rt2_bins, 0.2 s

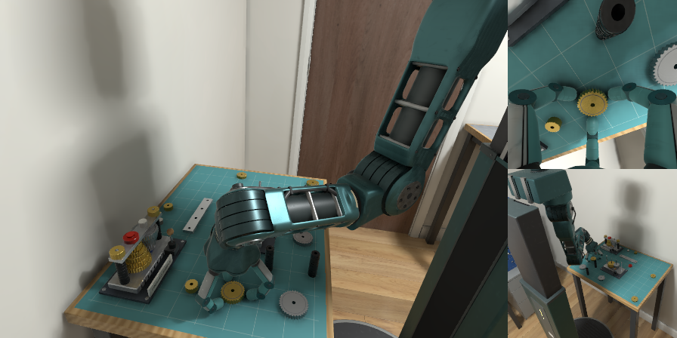R 387 147 2, 0 0 -100, -50 87 0, 52, tips 0 -35 140, 30 17 140, -30 17 140. Base. Camera 287 497 461, 16 -87 -47, -98 -20 3

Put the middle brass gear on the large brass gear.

0 128 128 127 128 128 128 162 128 128 128 128 128 128 128 128 128 128 128 128
